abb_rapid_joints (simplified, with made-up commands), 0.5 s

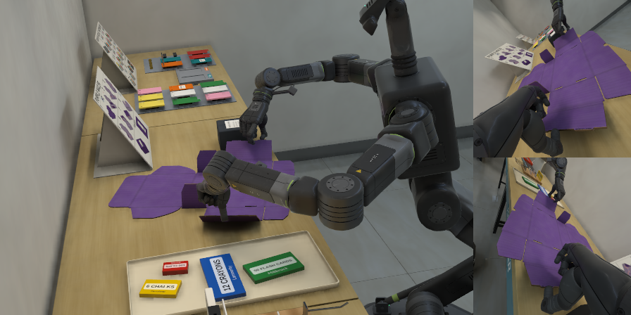R joints 81 67 -71 102 112 -57 -42, 494 -244 847, 5 13 -99, 38 92 13, 31, tips 15 14 107, 16 78 107, 6 44 74, -10 40 66, -21 39 59. L joints 82 58 -70 90 111 -60 -45, 548 233 847, 6 -13 -99, -37 92 -14, 31, tips 14 -14 108, 16 -77 107, 6 -44 74, -10 -40 66, -21 -39 60. Torso joints 182. Base. Camera 258 1755 1643, 14 -91 -38, -99 -12 -8
T_ROB_R: MoveAbsJ [80.8,67.5,-71.1,102.0,111.8,-57.2,-42.1], v10, fine, tool0;
T_ROB_R: g_MoveTo 31.5;
T_ROB_R: Set_thumb [15.0,14.4,107.3];
T_ROB_R: Set_index [16.0,77.8,107.4];
T_ROB_R: Set_middle [5.9,43.9,74.3];
T_ROB_R: Set_ring [-9.9,39.9,66.4];
T_ROB_R: Set_little [-20.8,39.0,59.4];
T_ROB_L: MoveAbsJ [82.2,58.3,-70.3,89.8,111.2,-60.2,-45.4], v10, fine, tool0;
T_ROB_L: g_MoveTo 31.1;
T_ROB_L: Set_thumb [14.2,-14.4,107.6];
T_ROB_L: Set_index [16.0,-77.3,107.4];
T_ROB_L: Set_middle [6.0,-43.5,74.2];
T_ROB_L: Set_ring [-9.9,-40.3,65.9];
T_ROB_L: Set_little [-21.3,-39.0,59.7];
Set_torso [181.8];
Set_base [0.0,0.0,0.0];

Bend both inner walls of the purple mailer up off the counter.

T_ROB_R: MoveAbsJ [83.3,64.5,-71.0,104.6,108.6,-57.4,-34.8], v80, fine, tool0;
T_ROB_R: g_MoveTo 27.7;
T_ROB_R: Set_thumb [16.7,17.4,106.3];
T_ROB_R: Set_middle [5.8,43.9,73.6];
T_ROB_R: Set_ring [-10.0,40.0,66.6];
T_ROB_R: Set_little [-20.5,39.1,59.4];
T_ROB_L: MoveAbsJ [85.5,56.0,-72.1,92.4,109.3,-59.3,-39.3], v80, fine, tool0;
T_ROB_L: g_MoveTo 27.3;
T_ROB_L: Set_thumb [18.0,-18.1,105.9];
T_ROB_L: Set_index [15.8,-77.4,107.4];
T_ROB_L: Set_middle [6.0,-43.5,74.3];
T_ROB_L: Set_ring [-10.7,-40.4,65.9];
T_ROB_L: Set_little [-20.6,-39.0,59.8];
